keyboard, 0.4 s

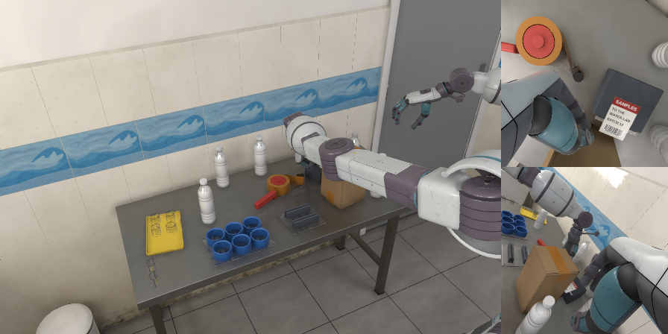R 608 776 1455, -25 97 7, -93 -26 26, 48, tips 21 24 153, 29 92 154, 6 92 155. L 269 998 1523, 83 56 3, 56 -83 2, 0, tips 22 -48 153, 25 -69 155, 9 -54 93. Base. Camera 1942, -3 55 83, 100 5 0

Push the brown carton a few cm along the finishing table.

R> x1 L> d16 f15 s2 thumb 1 -8 -3 index 1 8 -3 middle 0 0 -3
